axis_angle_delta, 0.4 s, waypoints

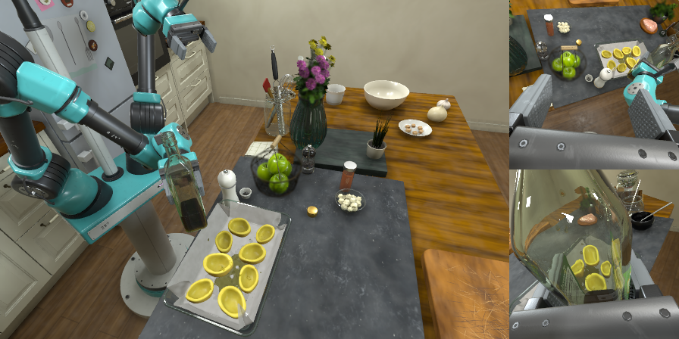R 584 -56 214, 82 -55 -14, -56 -83 -1, 62. L 374 244 425, 83 -16 -53, -13 -99 9, 94. Camera 1002 -302 674, -47 58 -66, 80 60 -5

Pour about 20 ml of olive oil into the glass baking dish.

right position: 0.0 0.0 0.1; gripper: 5.2
left position: 0.0 0.0 0.0
